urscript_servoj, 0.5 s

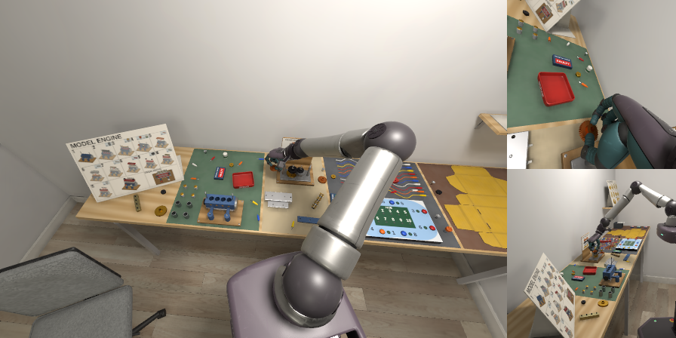R joints 51 66 40 89 -1 16 -68, 601 -124 109, 2 1 -100, 85 53 2, 6, tips 18 31 107, 19 61 108, 6 45 63, -10 42 57, -22 41 51. Torso joints 859. Base. Camera 16 133 879, 61 -16 -78, -25 -97 0
servoj([0.8941, 1.1511, 0.6963, 1.5504, -0.0251, 0.2775, -1.1875])
rq_move(238)
set_thumb([0.018, 0.031, 0.107])
set_index([0.019, 0.061, 0.108])
set_middle([0.006, 0.045, 0.063])
set_ring([-0.010, 0.042, 0.057])
set_little([-0.022, 0.041, 0.051])
set_torso([0.859])
set_base([0.000, 0.000, 0.0000])

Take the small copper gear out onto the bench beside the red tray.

servoj([0.8300, 1.3891, 0.6890, 1.4692, -0.1060, 0.1854, -1.2805])
rq_move(255)
set_thumb([0.019, 0.039, 0.103])
set_index([0.020, 0.054, 0.105])
set_middle([0.006, 0.045, 0.062])
set_ring([-0.010, 0.042, 0.056])
set_base([0.000, 0.000, -0.0006])
